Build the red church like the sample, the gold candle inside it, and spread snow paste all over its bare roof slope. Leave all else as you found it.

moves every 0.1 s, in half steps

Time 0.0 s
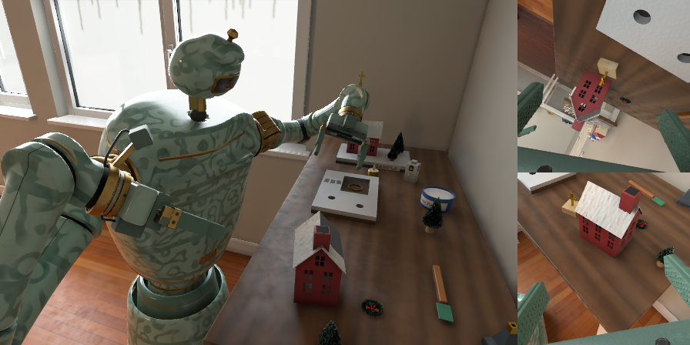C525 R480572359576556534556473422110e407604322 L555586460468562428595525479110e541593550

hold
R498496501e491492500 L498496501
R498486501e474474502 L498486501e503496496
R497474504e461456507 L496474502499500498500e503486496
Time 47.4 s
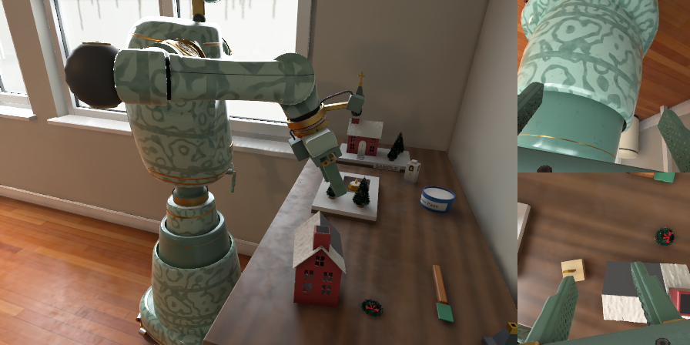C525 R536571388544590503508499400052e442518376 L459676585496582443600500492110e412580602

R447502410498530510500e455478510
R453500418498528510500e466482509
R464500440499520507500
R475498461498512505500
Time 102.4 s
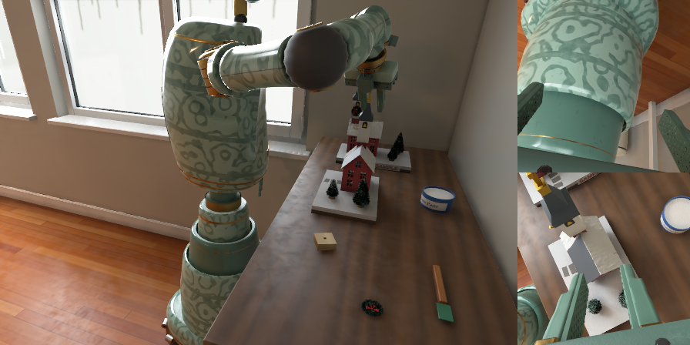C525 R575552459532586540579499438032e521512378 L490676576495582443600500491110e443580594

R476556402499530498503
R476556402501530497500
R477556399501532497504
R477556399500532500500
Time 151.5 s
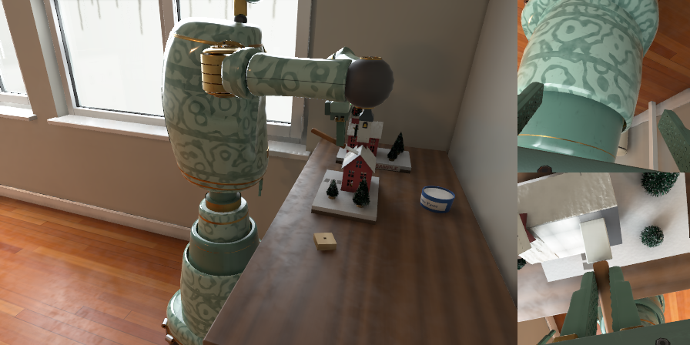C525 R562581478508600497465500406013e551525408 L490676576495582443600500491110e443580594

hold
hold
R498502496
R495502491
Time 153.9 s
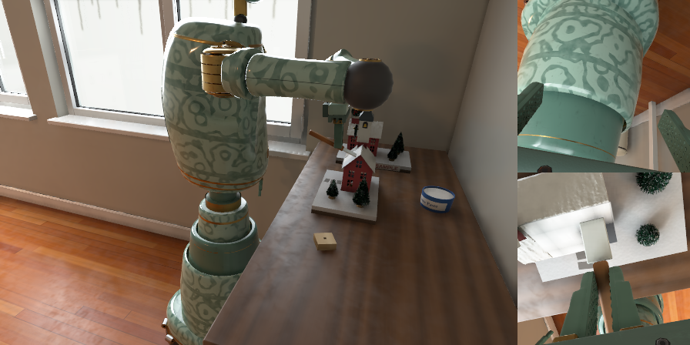C525 R560582476508600497465500406013e550526407 L490676576495582443600500491110e443580594

R504502516
hold
R499502498
R496502488
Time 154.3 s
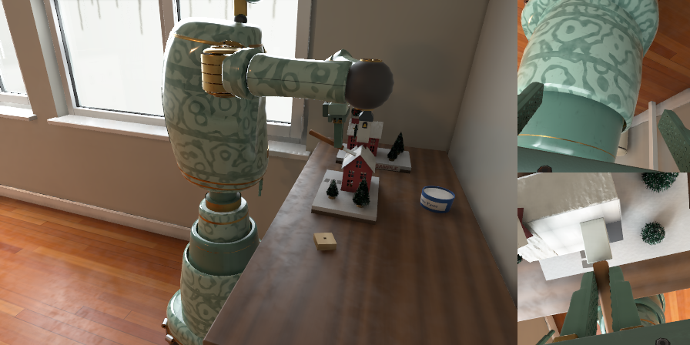C525 R560583478508600497465500406013e551526408 L490676576495582443600500491110e443580594

R493502483
R493502483
R494502485
R495502491
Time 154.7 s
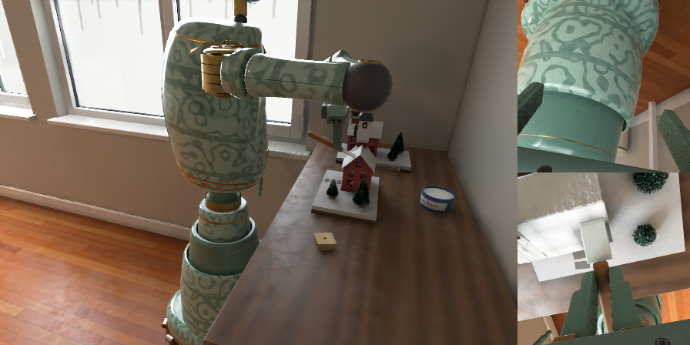C525 R559583475508600498465500406013e550526405 L490676576495582443600500491110e443580594

R501502502
R504502512
R506502515
R507502517
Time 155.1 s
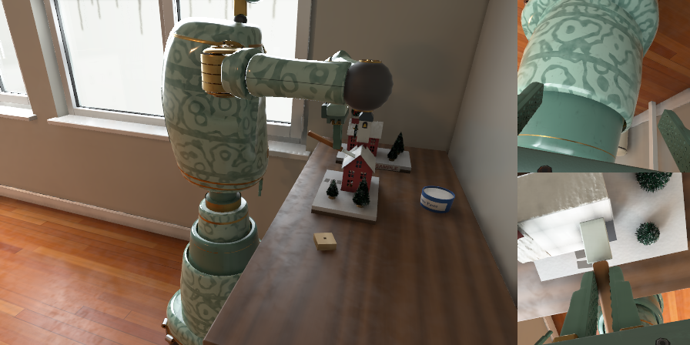C525 R560583477508600497465500406013e550527407 L490676576495582443600500491110e443580594

R507502517
R503502510
R498502496
R494502488
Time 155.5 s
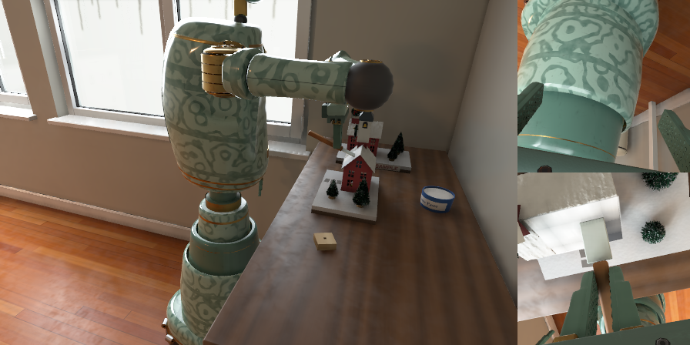C525 R560583478508600497465500406013e551527408 L490676576495582443600500491110e443580594

R493502483
R493502483
R493504486
hold
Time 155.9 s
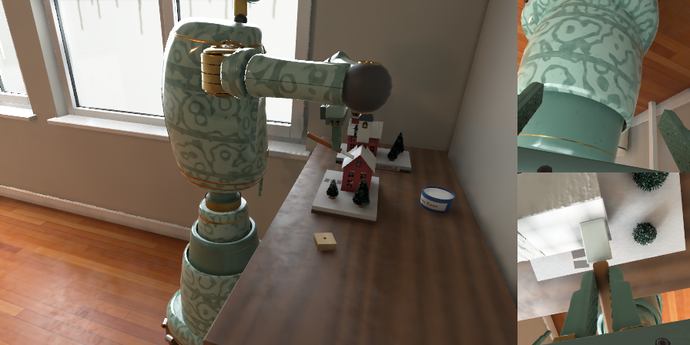C525 R558584475508600498465500406013e550527405 L490676576495582443600500491110e443580594

R499504503
R502504512
R504504516
R504504516
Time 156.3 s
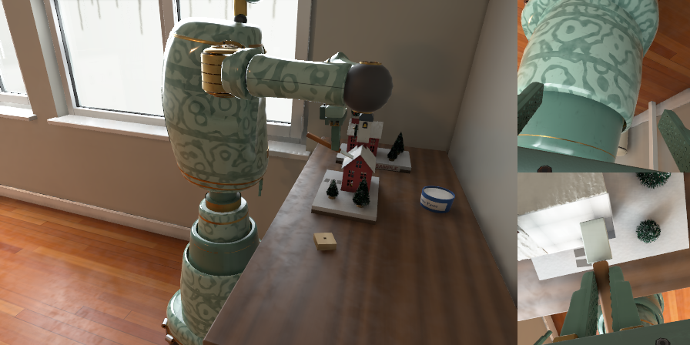C525 R559584477508600497465500406013e551527407 L490676576495582443600500491110e443580594

R504504516
hold
R499504498
R494504489
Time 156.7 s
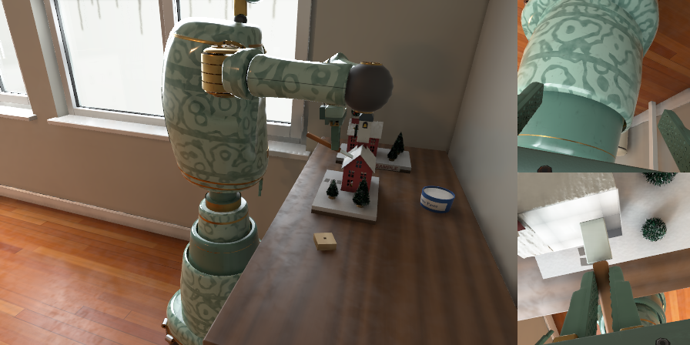C525 R559585479508600497465500406013e552528409 L490676576495582443600500491110e443580594

R492504484
R492504484
R492504484
hold
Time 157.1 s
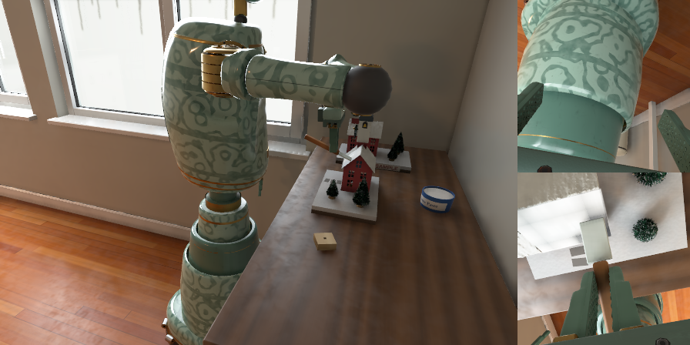C525 R557585476508600497465500406013e550528406 L490676576495582443600500491110e443580594

R499504503
R502504512
R504504516
R504502516
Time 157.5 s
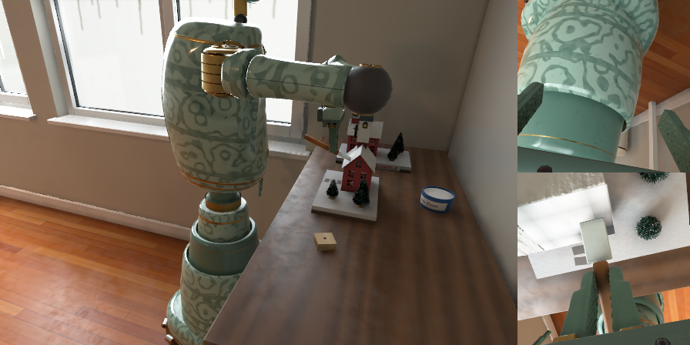C525 R557586478508600497465500406013e551529408 L490676576495582443600500491110e443580594

R504504516
R504502512
R504502507
hold
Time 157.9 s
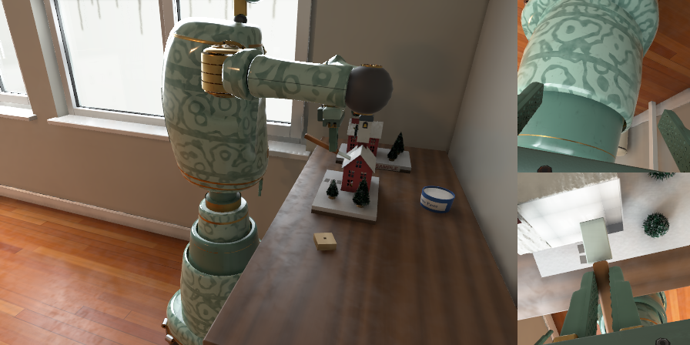C525 R558586480508600497465500406013e552529410 L490676576495582443600500491110e443580594

hold
hold
R501500497501500502500
R500498491502498504500
R497498486
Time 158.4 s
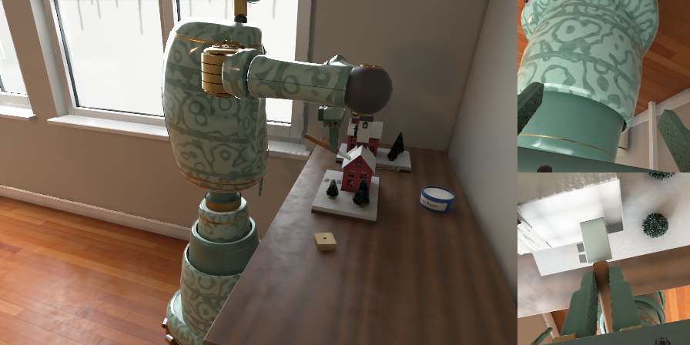C525 R557586479506600498466500406013e552529409 L490676576495582443600500491110e443580594

R496500484
R493502483500502500500
R493504483
R495504491
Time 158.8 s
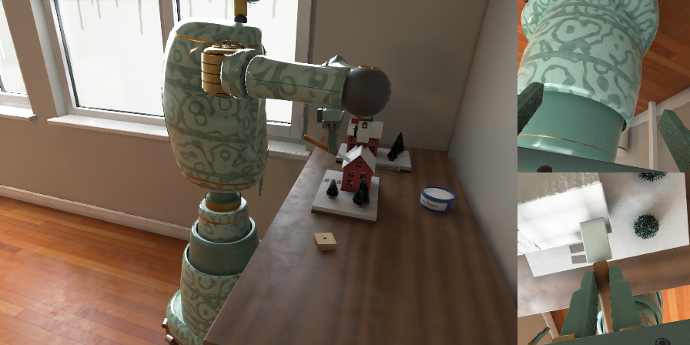C525 R556586476506600499466501406013e550529406 L490676576495582443600500491110e443580594

R499504503
R502504512
R504504516
R504504516
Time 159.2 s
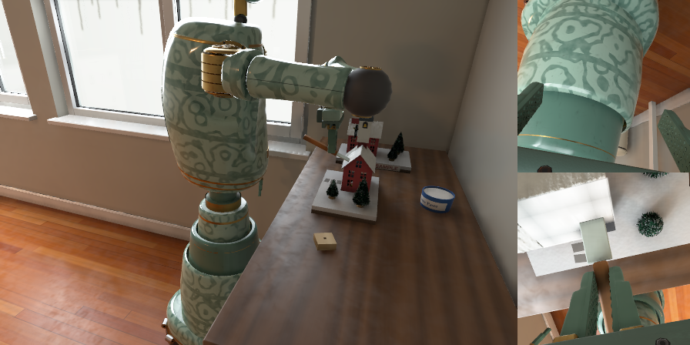C525 R556587479506600498465500406013e551530408 L490676576495582443600500491110e443580594

R504504516
R501502511
R497504499
R494504488
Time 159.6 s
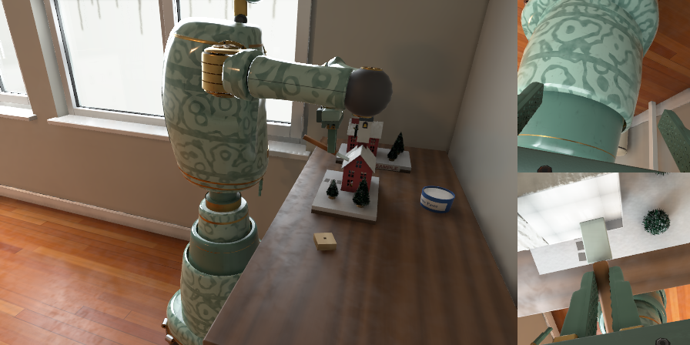C525 R556587480506600498465500406013e552530410 L490676576495582443600500491110e443580594

R492504484
R492504484
R492504484
hold
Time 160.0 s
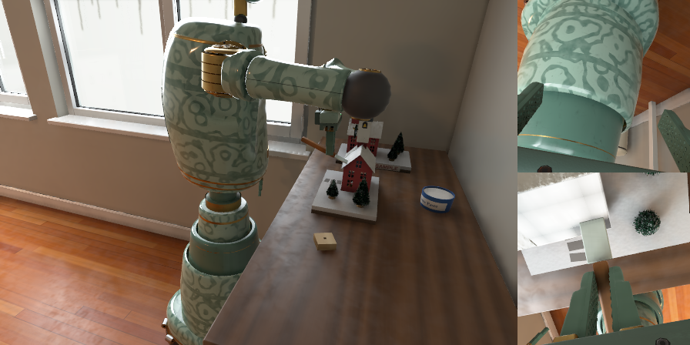C525 R555588477506600498465501406013e550530406 L490676576495582443600500491110e443580594

R499502503
R504502512
R504502516
R504502516
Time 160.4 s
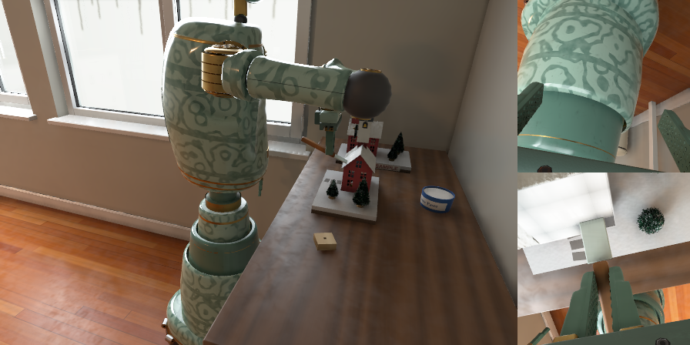C525 R555588479506600498465500406013e551531408 L490676576495582443600500491110e443580594

R506502515
R503502510
R499502498
R496502488
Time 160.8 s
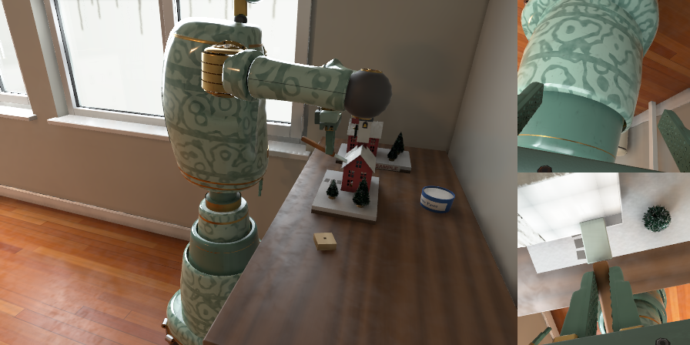C525 R555589480506600498465501406013e552531410 L490676576495582443600500491110e443580594

R493502483501500502500
R493502483
R493502483
hold
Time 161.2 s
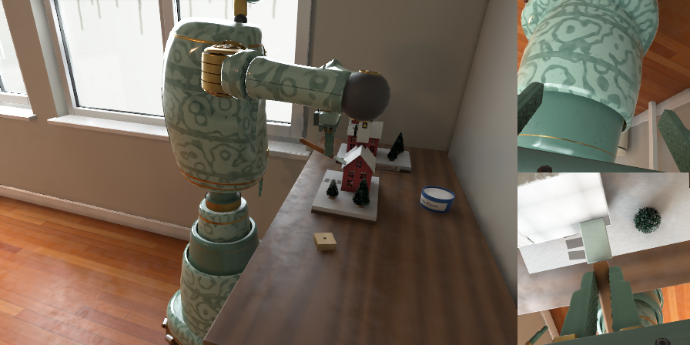C525 R554589477506600499466501406013e550531407 L490676576495582443600500491110e443580594

R501502502
R504502512
R507502517
R507502517
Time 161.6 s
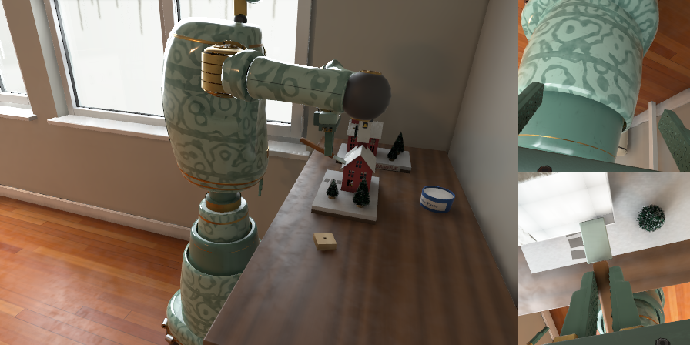C525 R554589479505600498465500406013e551531408 L490676576495582443600500491110e443580594

R506502515
hold
R499502498
R496502488
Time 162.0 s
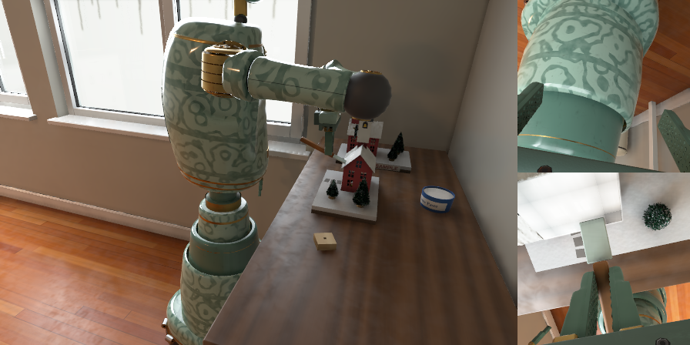C525 R555589481506600498465501406013e552532410 L490676576495582443600500491110e443580594

R493502483
R493502483
R493502483
hold
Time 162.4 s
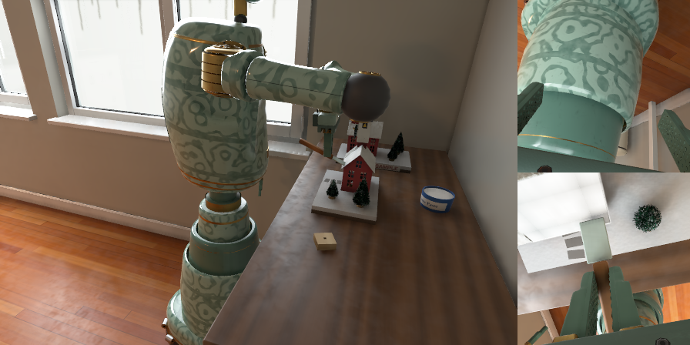C525 R553590477506600499466501406013e550532407 L490676576495582443600500491110e443580594

R499502503
R504502512
R506502515
R506502515
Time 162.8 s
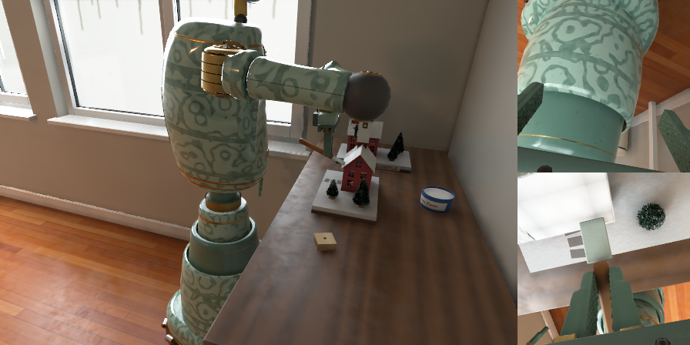C525 R554590479505600498465500406013e551532409 L490676576495582443600500491110e443580594

R504502516
hold
R499502498
R496502488
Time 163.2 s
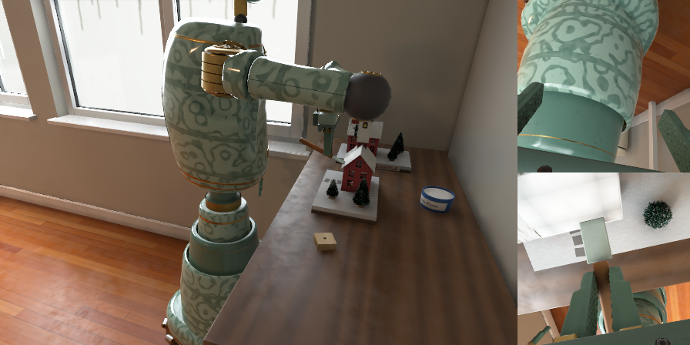C525 R554590481506600499466501406013e552532410 L490676576495582443600500491110e443580594

R493502483
R493502483
R493504483
R495504491
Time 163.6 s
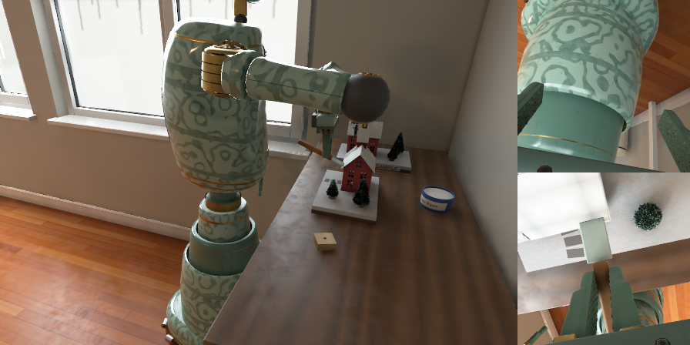C525 R552590478506600499466501406013e550532407 L490676576495582443600500491110e443580594

R499502503
R504502512
R506502515
R505502513
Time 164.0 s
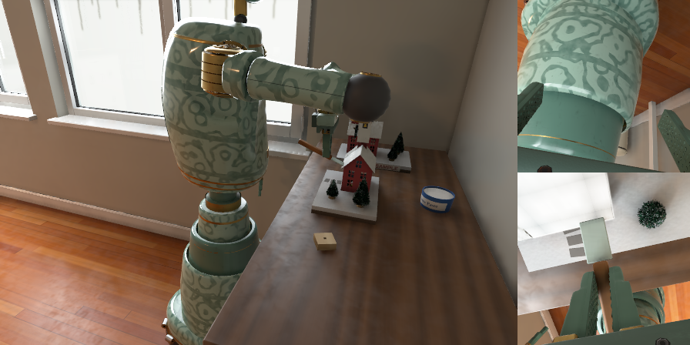C525 R553591480505600498465500406013e551533409 L490676576495582443600500491110e443580594

R503502510
R501502506
hold
hold
hold
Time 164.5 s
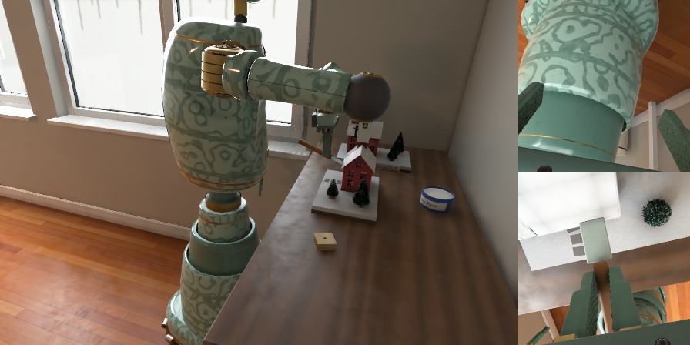C525 R553591481506600498465500406013e552533410 L490676576495582443600500491110e443580594

R490480503
R480456501
R492440480498500492500
R511438452495500487500
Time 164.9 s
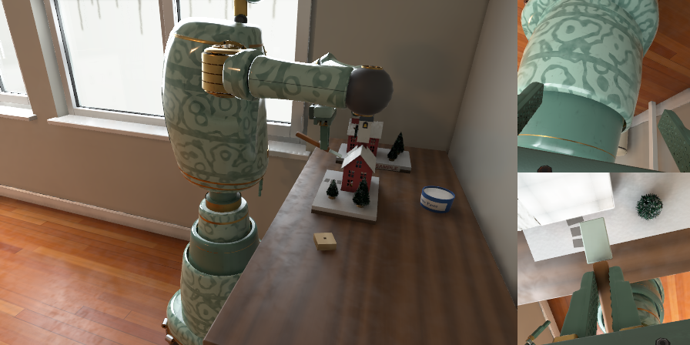C525 R551583480508600498465501406013e552528409 L490676576495582443600500491110e443580594

R527460425493500481500
R532484414491500478500
R528498424492500480500
R522498446494500485500
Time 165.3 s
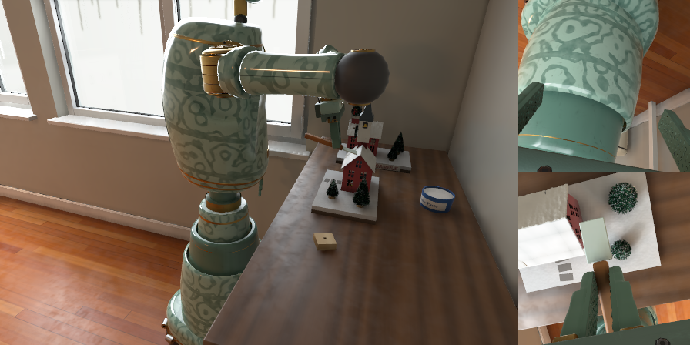C525 R556578466520598494466501406013e543521396 L490676576495582443600500491110e443580594

R511500474
hold
R500500500
hold
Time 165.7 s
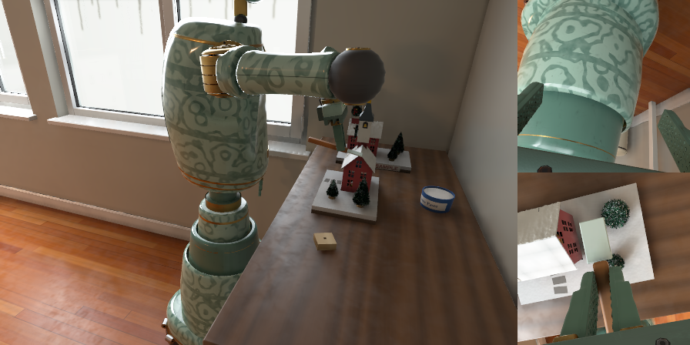C525 R558578461524597492466501406013e541520394 L490676576495582443600500491110e443580594

R500500496500502500500
R507504478499510498500
R516510458497520499500
R522516439497530499500
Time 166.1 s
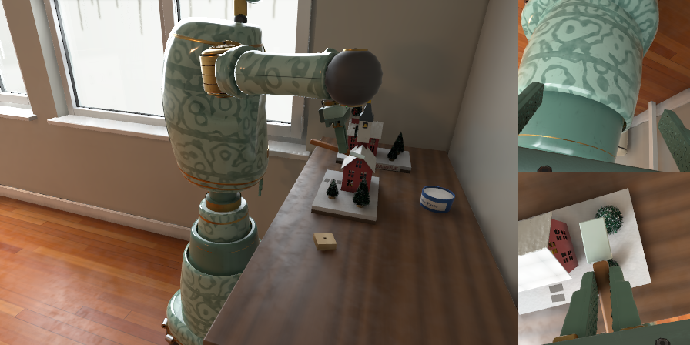C525 R559579458525596490461501408013e539521391 L490676576495582443600500491110e443580594

R528522427496536497500
R527524423496538497500
R527524423495538498500
R527524423495538498500
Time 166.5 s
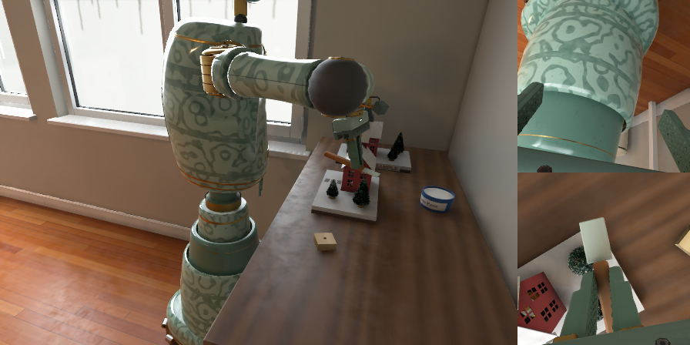C525 R565584440521596481436499423013e531524383 L490676576495582443600500491110e443580594

R527524423495538498500
R529524422496538497500
R527526423496536497500
R527524423496538497500
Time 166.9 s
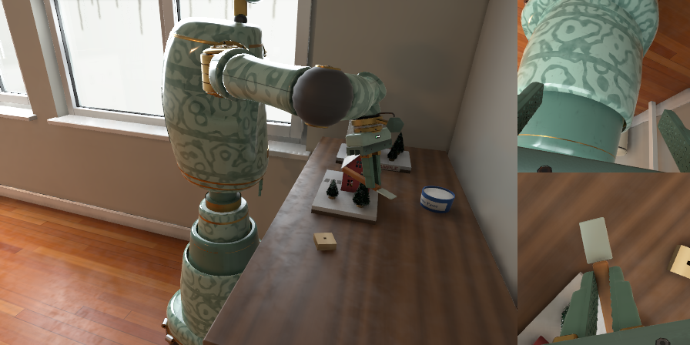C525 R571590424516595473418498443013e524527379 L490676576495582443600500491110e443580594

R527524423496538497500
R527524425495538498500
R527524423495538498500
R527524425496536497500
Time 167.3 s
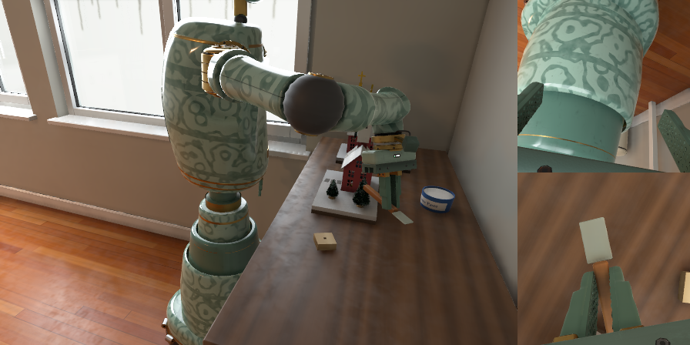C525 R576595407508594467405497468013e521529377 L490676576495582443600500491110e443580594

R527524425496536497500
R527524425496536497500
R527522425495538496500e507506505
R527524425495538498500
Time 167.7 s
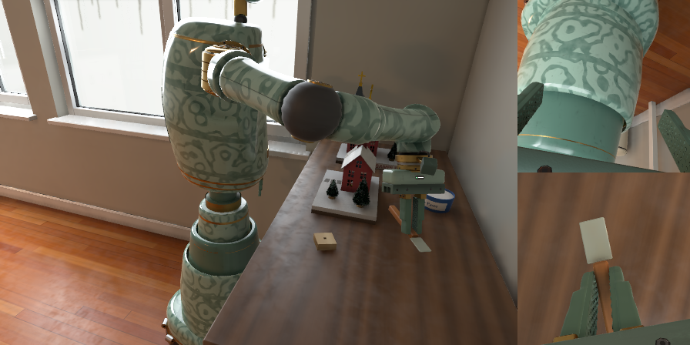C525 R581600391500593463400498495013e521531377 L490676576495582443600500491110e443580594

R527524425495538498500
R528524427496536497500
R526524428496536497500
R523534436496532497500
